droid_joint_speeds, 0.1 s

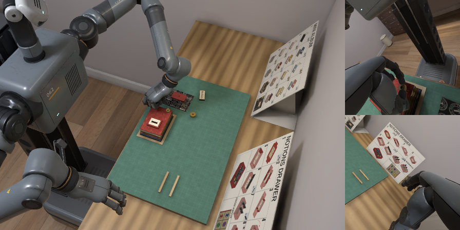R joints 6 76 28 119 -95 90 -169, 439 -302 305, -1 0 -100, 97 25 0, 96, tips 17 -13 122, 29 106 123, 6 107 125, -18 107 121. L joints 73 90 -83 128 129 -67 -90, 371 209 84, 0 0 -100, 63 78 1, 4, tips 17 -31 107, 25 -58 109, 6 -45 63, -13 -42 57. Torso joints 637. Base. Camera 760 -568 1205, -22 55 -81, 93 38 0

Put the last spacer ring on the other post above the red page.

[0.00, 0.00, 0.00, 0.00, 0.00, 0.00, 0.00, 0.00, 0.000, 0.000, 0.000, 0.000, 0.000, 0.000, 0.000, 0.000, 0.000, 0.000, 0.000, 0.000, -0.06, -0.04, -0.03, -0.02, -0.06, 0.05, -0.02, 0.99, 0.000, 0.000, 0.000, 0.000, 0.000, 0.000, 0.000, 0.000, 0.000, 0.000, 0.000, 0.000, 0.000, 0.000, 0.000, 0.00]
